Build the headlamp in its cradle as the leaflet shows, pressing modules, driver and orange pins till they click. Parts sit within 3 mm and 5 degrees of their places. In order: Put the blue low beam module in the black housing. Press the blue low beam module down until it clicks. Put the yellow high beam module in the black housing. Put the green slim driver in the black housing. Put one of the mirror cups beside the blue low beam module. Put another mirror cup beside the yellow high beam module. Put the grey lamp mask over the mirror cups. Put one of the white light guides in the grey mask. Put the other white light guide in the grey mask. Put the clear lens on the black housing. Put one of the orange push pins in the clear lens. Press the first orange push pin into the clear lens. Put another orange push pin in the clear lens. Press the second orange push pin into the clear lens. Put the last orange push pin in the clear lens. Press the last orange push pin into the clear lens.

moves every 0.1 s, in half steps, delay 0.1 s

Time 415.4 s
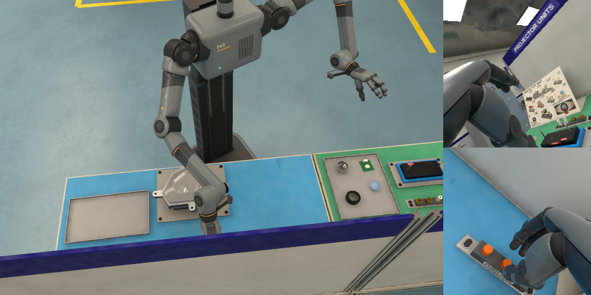C556 R491853381501600497519497402024t517527624i525568625m506567625r487540567e441801484 L655805527546561436464579550096t517511623i529397625m506395625r487460566e611728624

R500532500
R497526500
R499516501
hold
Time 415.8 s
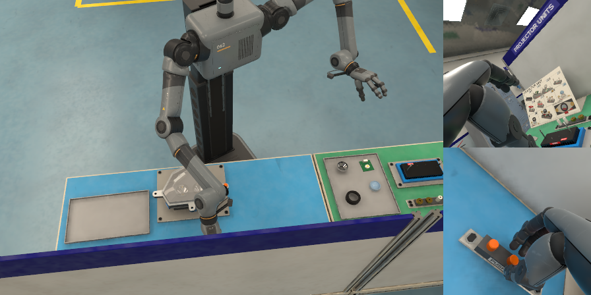C556 R491859381501600497519497402024t517527624i525568625m506567625r487540567e443802485 L655805527546561436464579550096t517511623i529397625m506395625r487460566e611728624

R500500500
Rt500503500i500496500m500497500
Rt500505500i499494500m500494500
Ri499494500
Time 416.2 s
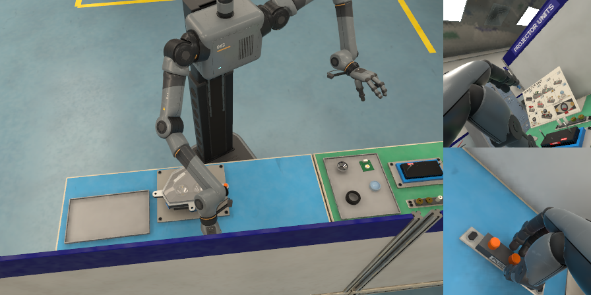C556 R491859381501600497519497402019t517529624i525565625m506565625r487540567e443802485 L655805527546561436464579550096t517511623i529397625m506395625r487460566e611728624

Rt500504500m500494500
Rt500500499m500499499
Rt500508498i500494498m500495498r500500499
Rt500509497m500495497r500500497
